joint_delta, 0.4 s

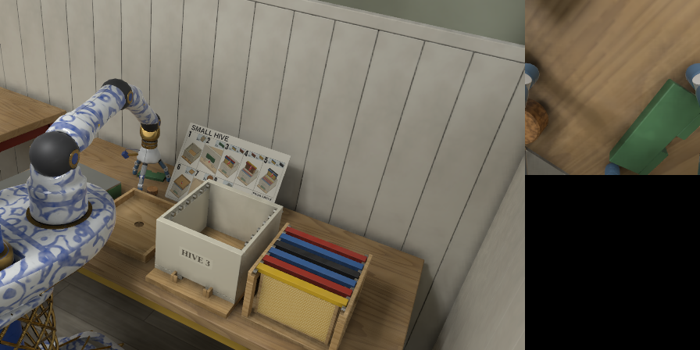R joints -22 76 -1 56 2 50 -3, 608 218 734, -4 -1 -100, 92 40 -4, 142, tips 0 -82 147, 71 41 147, -71 41 147. Torso joints 573. Base. Camera -560 -905 1714, 77 41 -49, 53 -84 14

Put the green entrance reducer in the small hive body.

R501509500493500498499500t500500500i500500500m500500500 B500500500
